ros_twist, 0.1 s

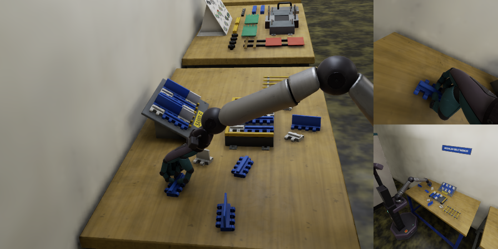R 762 -38 10, 3 20 -98, 99 -17 0, 0, tips 18 35 106, 18 57 108, 7 43 67, -10 41 60, -21 40 54. Base. Camera 471 1023 766, 20 -87 -45, -98 -18 -8

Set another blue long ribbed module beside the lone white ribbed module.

twist: {linear: {x: -0.006, y: -0.012, z: 0.099}, angular: {x: 0.03, y: -0.07, z: -0.09}}
gripper: {position: 0.000}
thumb: {thumb_x: -0.003, thumb_y: -0.011, thumb_z: 0.001}
index: {index_x: 0.000, index_y: 0.017, index_z: -0.003}
middle: {middle_x: 0.000, middle_y: 0.000, middle_z: -0.017}
ring: {ring_x: 0.001, ring_y: 0.001, ring_z: -0.014}
little: {little_x: 0.000, little_y: 0.002, little_z: -0.009}
cmd_vel: {linear: {x: 0.000, y: 0.000}, angular: {z: 0.00}}
